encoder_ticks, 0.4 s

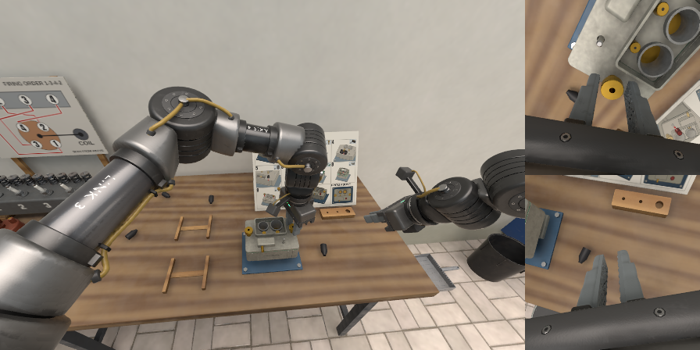R joints 110 56 -114 128 -48 -15 -59, 520 -250 1036, 46 34 -82, 59 -81 0, 14. L joints 102 -8 -109 81 -72 15 120, 507 -37 977, 0 0 -100, 86 51 0, 30. Torso joints 768. Base. Camera 135 10 1474, 77 9 -63, 12 -99 0
3299,2681,751,3504,1502,1876,1380,14,3211,1962,813,2972,1228,2218,3410,30,768,0,0,2048

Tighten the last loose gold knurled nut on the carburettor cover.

3299,2681,751,3504,1502,1876,1380,14,3217,1960,804,2975,1238,2224,3342,0,768,0,0,2048
